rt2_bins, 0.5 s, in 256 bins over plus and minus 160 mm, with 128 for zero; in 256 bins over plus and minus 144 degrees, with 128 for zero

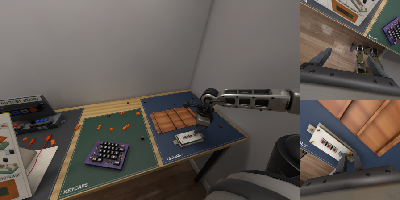R 301 -430 859, 0 0 -100, 66 -75 0, 19. L 297 314 1081, 0 0 -100, 0 -100 0, 110. Base. Head -29 36. Camera 117 -42 1301, 71 -39 -58, -48 -88 0

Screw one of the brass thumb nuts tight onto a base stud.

0 128 128 128 128 128 184 212 128 128 128 128 128 128 0 128 128 128 128 128
